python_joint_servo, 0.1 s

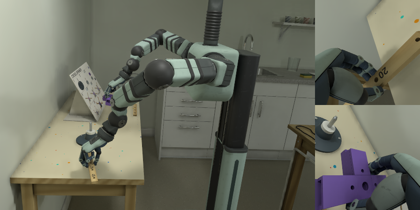R joints 119 64 48 124 40 21 -56, 468 -247 168, 0 0 -100, 96 28 0, 52, tips 12 8 104, 19 72 106, 6 74 105, -9 36 47. L joints 99 40 48 101 42 36 -19, 533 255 61, 0 1 -100, -96 -28 0, 17, tips 13 -23 104, 21 -52 106, 6 -53 105, -8 -36 47. Torso joints 794. Base. Camera 412 1214 620, -11 -94 -31, -99 10 7
right.servo_j([2.084, 1.114, 0.830, 2.166, 0.705, 0.372, -0.970])
right.gripper.move(0.052)
right.move_thumb(0.012, 0.008, 0.104)
right.move_index(0.019, 0.072, 0.106)
right.move_middle(0.006, 0.074, 0.105)
right.move_ring(-0.009, 0.036, 0.047)
left.servo_j([1.720, 0.698, 0.838, 1.766, 0.741, 0.630, -0.325])
left.gripper.move(0.017)
left.move_thumb(0.013, -0.023, 0.104)
left.move_index(0.021, -0.052, 0.106)
left.move_middle(0.006, -0.053, 0.105)
left.move_ring(-0.008, -0.036, 0.047)
torso.move(0.794)
base.move(0.000, 0.000, 0.000)

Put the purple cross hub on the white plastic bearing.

right.servo_j([2.010, 0.868, 0.909, 2.060, 0.753, 0.409, -0.721])
right.gripper.move(0.037)
right.move_thumb(0.014, 0.040, 0.098)
right.move_index(0.020, 0.056, 0.104)
right.move_middle(0.004, 0.057, 0.102)
left.servo_j([1.722, 0.700, 0.838, 1.770, 0.742, 0.631, -0.324])
left.gripper.move(0.002)
left.move_thumb(0.015, -0.044, 0.097)
left.move_index(0.019, -0.042, 0.102)
left.move_middle(0.005, -0.043, 0.101)
left.move_ring(-0.008, -0.035, 0.048)
